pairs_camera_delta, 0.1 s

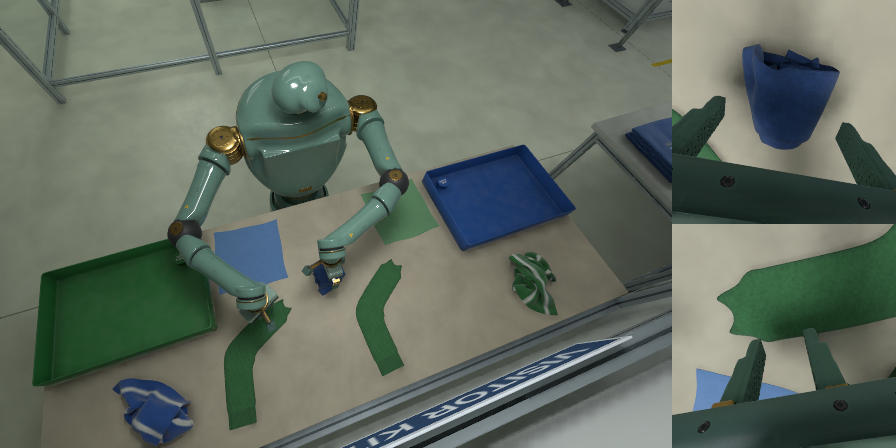R -234 285 998, -4 45 89, -66 66 -36, 38. L -23 163 1058, -5 45 89, -33 -85 41, 108. Base. Camera 1094, 4 -46 -89

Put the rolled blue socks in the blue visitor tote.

L: position x=+0 y=+1 z=+4 | base forward=+0 left=+0 turn_left=+0.0
